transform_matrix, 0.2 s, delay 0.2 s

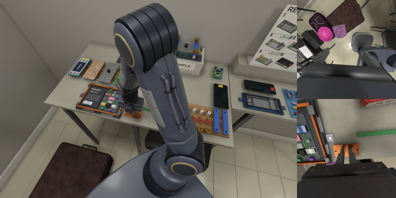R 369 -192 21, 0 0 -100, -77 -63 0, 13. L 276 406 365, 0 0 -100, 0 -100 0, 110. Base. Head -36 56. Camera 30 -41 674, 46 -33 -83, -59 -81 0
right matrix: 0.635 -0.773 0.000 0.369 -0.773 -0.635 0.000 -0.192 0.000 0.000 -1.000 0.021; gripper: 0.013
left matrix: 1.000 0.000 -0.002 0.276 0.000 -1.000 -0.002 0.406 -0.002 0.002 -1.000 0.365; gripper: 0.110
base: 0.000 0.000 0.000
head: -0.631 0.970

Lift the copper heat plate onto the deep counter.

right matrix: 0.634 -0.773 0.001 0.368 -0.773 -0.634 0.001 -0.192 0.000 -0.001 -1.000 0.015; gripper: 0.000
left matrix: 1.000 0.000 -0.001 0.276 0.000 -1.000 -0.001 0.406 -0.001 0.001 -1.000 0.365
